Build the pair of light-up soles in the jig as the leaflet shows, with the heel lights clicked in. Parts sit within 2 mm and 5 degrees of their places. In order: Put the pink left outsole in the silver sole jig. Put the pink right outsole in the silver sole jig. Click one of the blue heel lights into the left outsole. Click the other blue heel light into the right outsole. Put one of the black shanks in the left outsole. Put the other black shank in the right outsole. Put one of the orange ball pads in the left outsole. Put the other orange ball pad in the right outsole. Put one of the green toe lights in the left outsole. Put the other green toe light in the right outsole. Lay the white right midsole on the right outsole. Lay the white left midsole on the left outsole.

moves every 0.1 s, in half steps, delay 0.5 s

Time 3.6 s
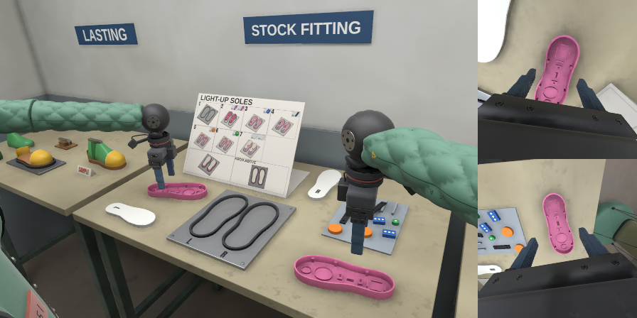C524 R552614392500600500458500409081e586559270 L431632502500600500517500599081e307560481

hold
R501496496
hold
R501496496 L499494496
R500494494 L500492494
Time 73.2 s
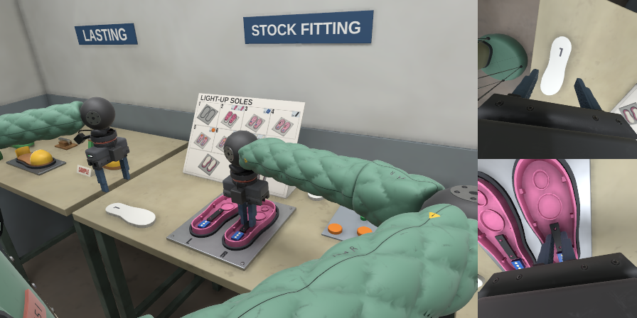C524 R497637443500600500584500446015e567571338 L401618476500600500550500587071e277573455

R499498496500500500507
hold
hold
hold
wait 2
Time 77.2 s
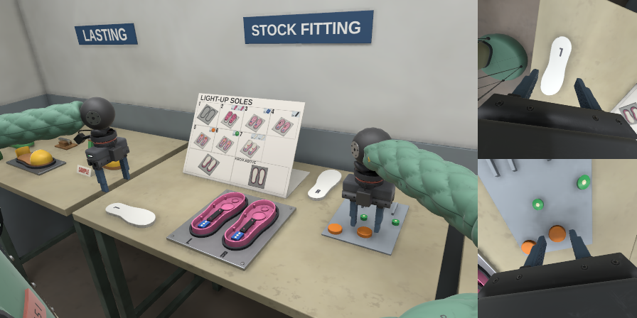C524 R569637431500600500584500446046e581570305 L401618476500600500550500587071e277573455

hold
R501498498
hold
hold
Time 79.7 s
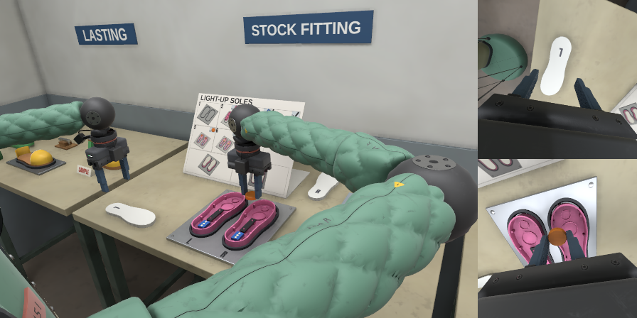C524 R497626463500600500583500445034e559565349 L401618476500600500550500587071e277573455

R499530497
R499516497
hold
hold
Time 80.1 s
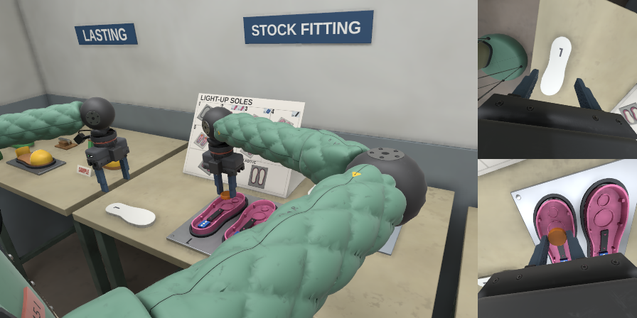C524 R482630469500600500583500445034e549567361 L401618476500600500550500587071e277573455

hold
hold
hold
hold
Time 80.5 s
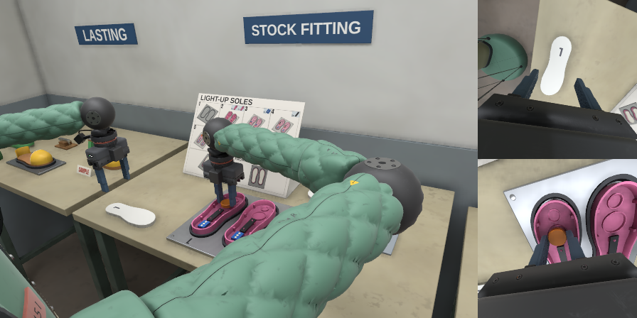C524 R481636469500600500583500445034e548571362 L401618476500600500550500587071e277573455

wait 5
R501498496
R501500496
R501504496
R501506498
R501504498
hold
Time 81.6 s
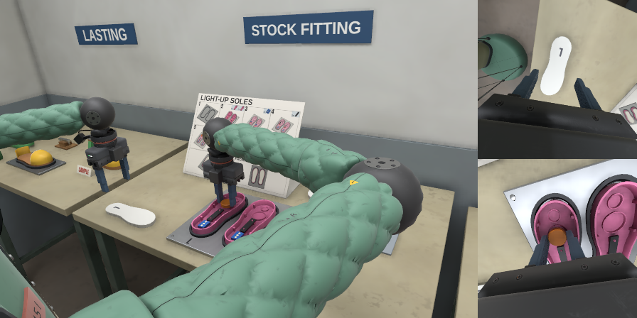C524 R481636469500600500583500445034e548571362 L401618476500600500550500587071e277573455

R499498497
hold
hold
R499498497500498500510
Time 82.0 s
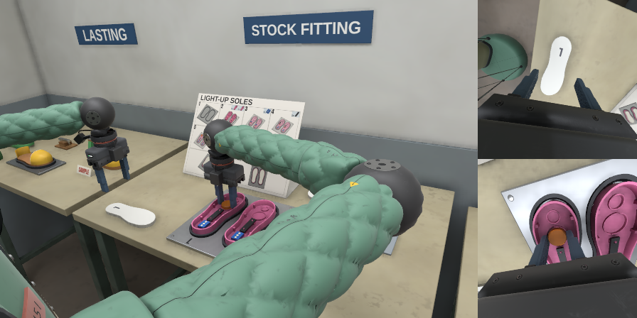C524 R482638469500600500583500445034e548572362 L401618476500600500550500587071e277573455

R501498498500498500507
hold
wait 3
R499470496
R502446494500500500504
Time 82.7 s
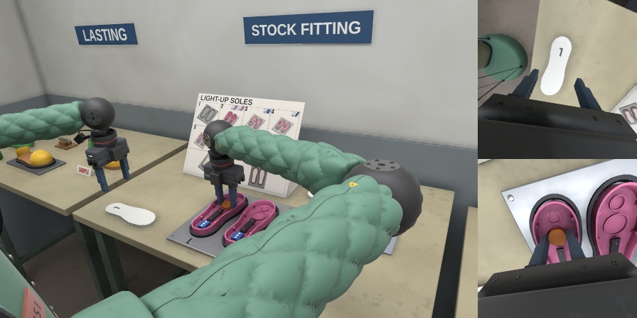C524 R481638469500600500584500445034e548572362 L401618476500600500550500587071e277573455

R521428488
R543434478
R576452463
R599478451
R613494445
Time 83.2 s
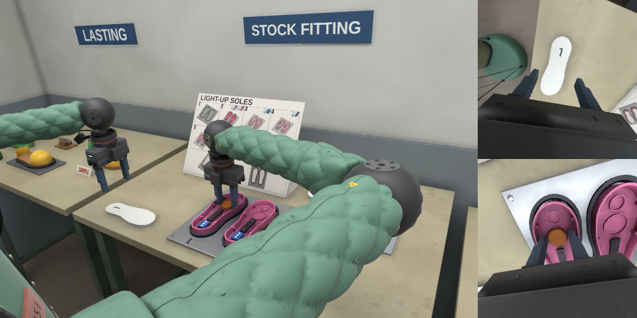C524 R482637469500600500584500445041e548571362 L401618476500600500550500587071e277573455

R615498446
R613498445
R613496445
R611496446
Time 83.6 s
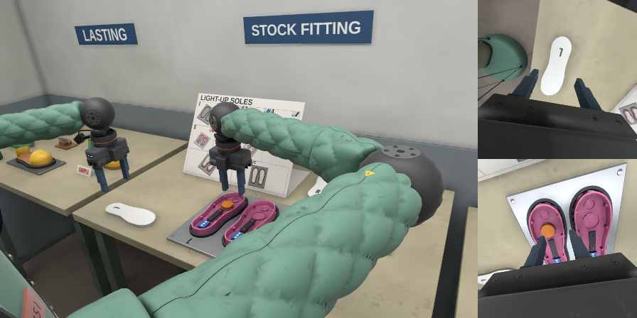C524 R490625466500600500584500445045e554565356 L401618476500600500550500587071e277573455

R613500445
R608510448
R603520450
R586530460
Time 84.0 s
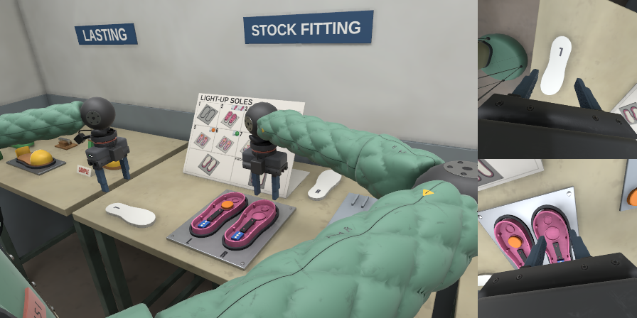C524 R513624455500600500584500445045e566564339 L401618476500600500550500587071e277573455

R567536466
R543530476
R531522482
R515508492
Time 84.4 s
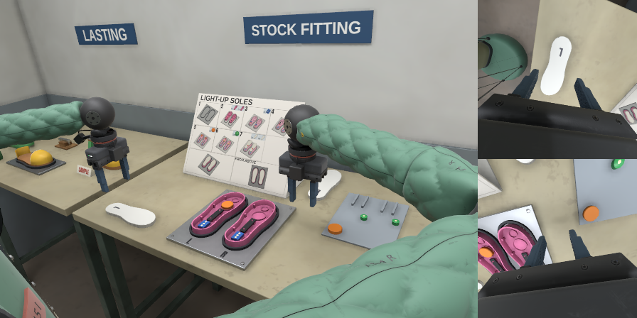C524 R533625445500600500584500446045e575565323 L401618476500600500550500587071e277573455

R506502495
hold
hold
hold
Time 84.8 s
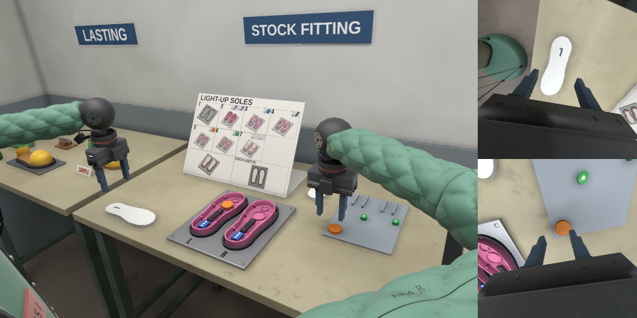C524 R550632437500600500584500445045e578568314 L401618476500600500550500587071e277573455

hold
hold
hold
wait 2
R499512497
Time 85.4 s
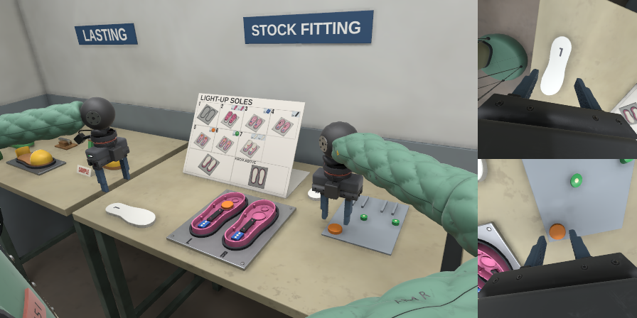C524 R552634436500600500584500445045e579569312 L401618476500600500550500587071e277573455

R499526496
R499532496
R501524498
R501514498
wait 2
R499496497503500499485
hold
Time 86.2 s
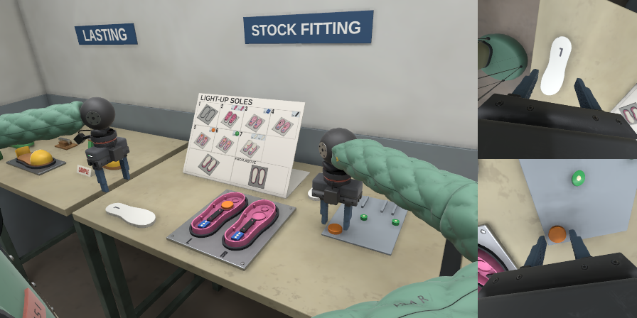C524 R552638436500600500584500446045e579571313 L401618476500600500550500587071e277573455

R499496497500500500500
hold
hold
R501498498
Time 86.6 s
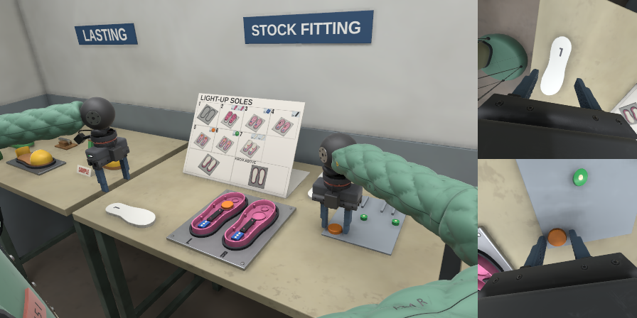C524 R552641436500600500584500445045e578572313 L401618476500600500550500587071e277573455

hold
hold
R499472497
R496448499
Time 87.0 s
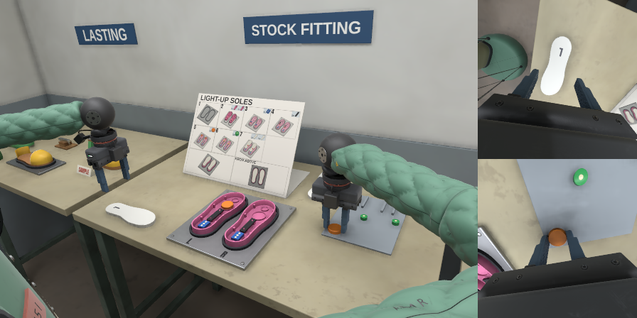C524 R552640436500600500584500446035e578572313 L401618476500600500550500587071e277573455

R484432504
R466436508
R433456521
R403474535
R385490542
R378492544
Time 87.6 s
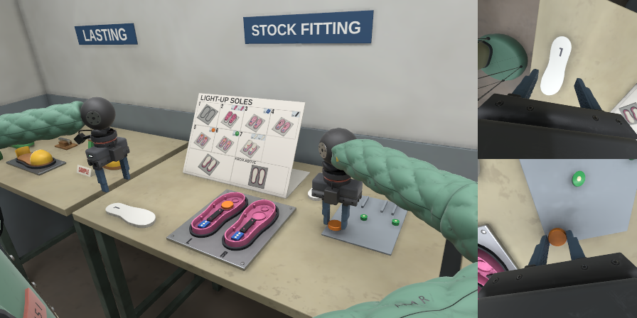C524 R552636436500600500584500445035e579570312 L401618476500600500550500587071e277573455

R380496542
R385498540e453504584
R400504534e457506572 Le510496509
R418510527e463508560
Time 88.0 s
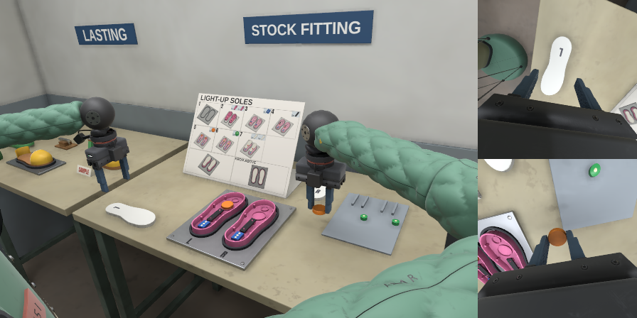C524 R540627441500600500584500445035e576566319 L401618476500600500550500587071e277573455

R449530516e473524540
R477538507
R496540499
R499532496
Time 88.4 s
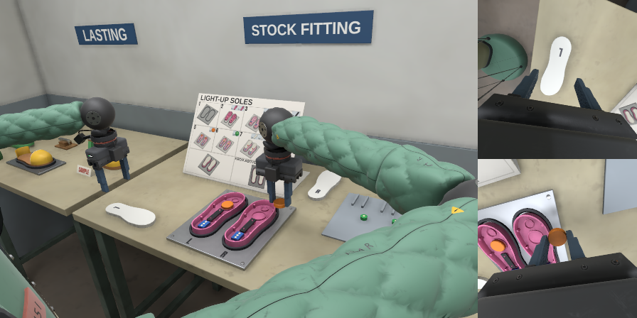C524 R516627450500600500584499445035e569566335 L401618476500600500550500587071e277572455

R499514496
R499504497
hold
R501498498
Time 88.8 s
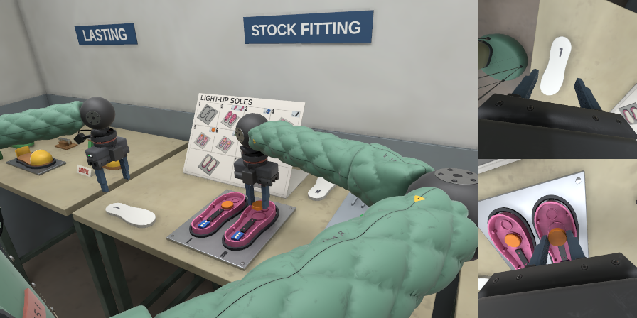C524 R504631455500600500584500446035e564568343 L401618476500600500550500587071e277572455

hold
hold
hold
hold
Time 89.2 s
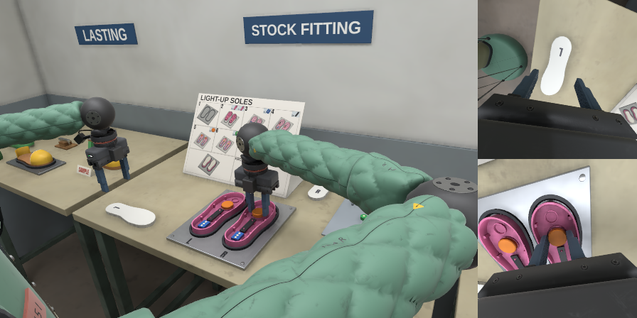C524 R504637455500600500584500446035e563571343 L401618476500600500550500587071e277573455

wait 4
R499502497
R499506497
R499506497
hold
hold
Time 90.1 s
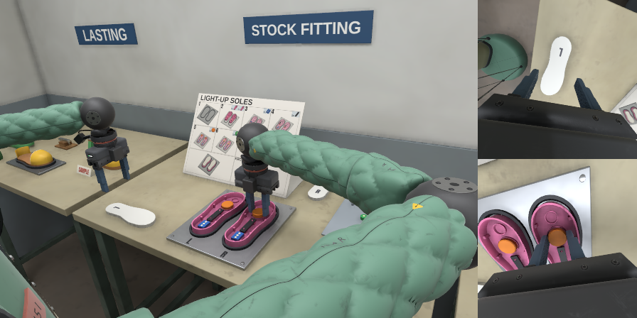C524 R504637455500600500584500446035e563571343 L401618476500600500550500587071e277573455

hold
R501498498500500500510
R501498498500500500506
hold
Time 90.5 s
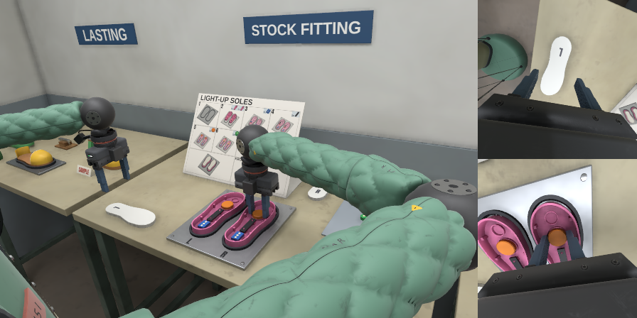C524 R504638455500600500584500445035e563572343 L401618476500600500550500587071e277573455

hold
hold
R499496496
hold
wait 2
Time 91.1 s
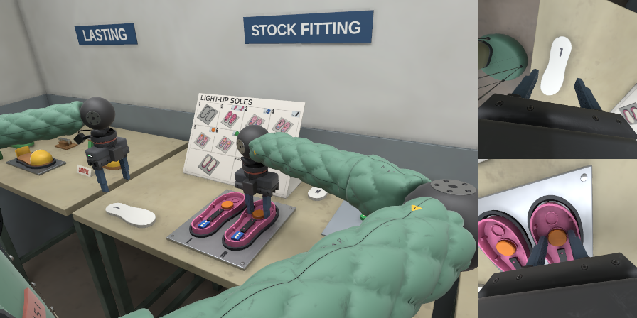C524 R504638455500600500584500446041e563572343 L401618476500600500550500587071e277573455

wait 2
R501468498
R505440497500500500488
R530424492
R561436485
R601456479
R623482475
